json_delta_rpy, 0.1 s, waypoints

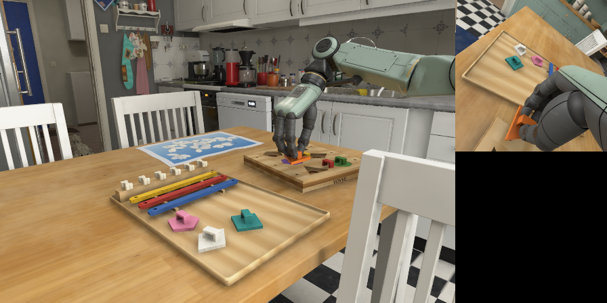R 482 -123 105, 1 0 -100, 59 81 1, 11, tips 19 41 148, 31 71 150, 8 72 150, -13 52 68. Camera 376 633 321, 34 -90 -28, -94 -35 -2

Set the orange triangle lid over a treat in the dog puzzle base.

{"arm": {"position": {"x": -34.5, "y": -50.7, "z": -10.0}, "rotation": {"roll": -0.4, "pitch": 0.6, "yaw": -1.3}, "grip": 0.00, "thumb": {"thumb_x": 1.1, "thumb_y": 12.0, "thumb_z": -3.4}, "index": {"index_x": -0.9, "index_y": -5.5, "index_z": -1.5}, "middle": {"middle_x": -0.3, "middle_y": -5.2, "middle_z": -2.2}, "ring": {"ring_x": 0.0, "ring_y": -0.8, "ring_z": 0.4}}}
